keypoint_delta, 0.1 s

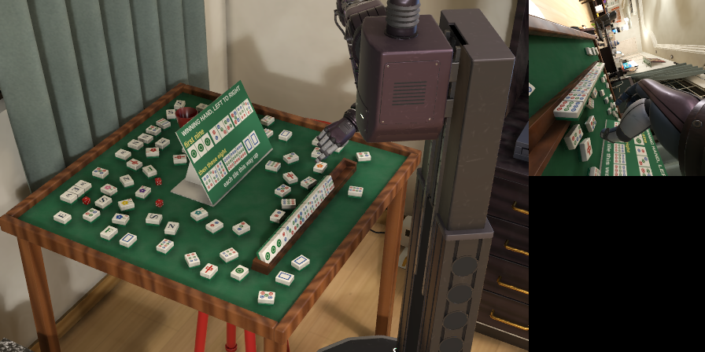R 149 1261 1905, -64 76 -7, -36 -37 -86, 32, tips 13 8 104, 13 70 105, 5 37 62, -9 33 54, -18 33 49. Base. Camera 1367, 0 57 82, 100 0 0

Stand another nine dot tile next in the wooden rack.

R459490548521511441531504451t500501500i500500500m501500501r500500501l500500500 B500500500
